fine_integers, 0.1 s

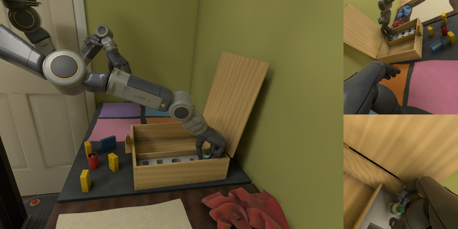R 763 -258 70, 4 7 -100, 100 0 4, 27, tips 15 17 124, 24 60 125, 6 57 125, -10 43 56, -21 41 51. L 433 182 223, 0 0 -100, -57 82 0, 96, tips 15 12 123, 21 -106 124, 4 -106 125, -13 -107 122, -28 -104 102. Base. Camera 509 -787 469, 19 90 -40, 98 -18 5
76323,-25759,6967,-22085,-22064,-1212,2674,1547,1659,12438,2382,5979,12548,646,5686,12452,-979,4302,5575,-2119,4138,5115,43335,18209,22282,9461,-29922,33,9600,1503,1198,12309,2111,-10566,12424,401,-10619,12530,-1255,-10691,12154,-2815,-10436,10223,0,0,0

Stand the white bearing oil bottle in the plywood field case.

76303,-25622,7067,-22053,-22004,-1122,2591,1533,1642,12438,2332,5789,12484,638,5732,12448,-994,4328,5549,-2106,4052,5152,43369,18197,22262,9461,-29920,24,9600,1502,1198,12309,2112,-10566,12424,401,-10619,12530,-1256,-10691,12154,-2816,-10436,10223,-7,3,0
